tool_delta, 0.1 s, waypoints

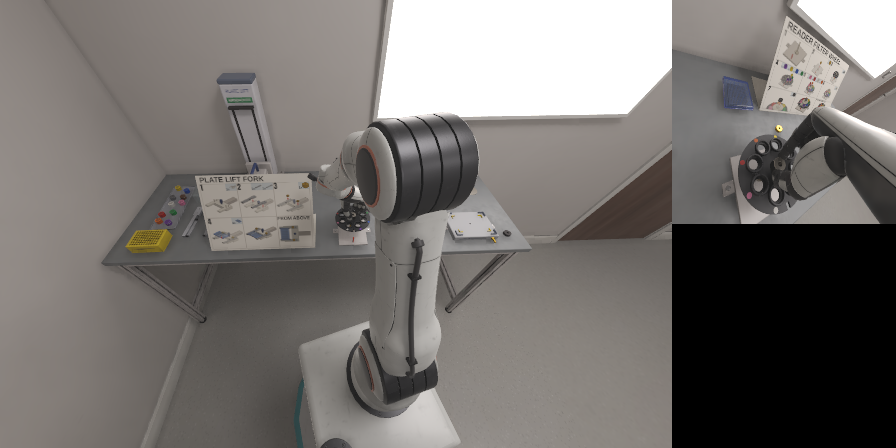R 71 657 620, 1 100 0, 69 -1 72, 8, tips 20 46 176, 22 86 178, 9 64 89, -14 61 79, -31 59 72. Base. Camera 767, 0 76 65, 100 0 0

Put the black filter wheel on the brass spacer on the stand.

R499500505500500499492t502518495i503482494m500500500r499500500l501499500
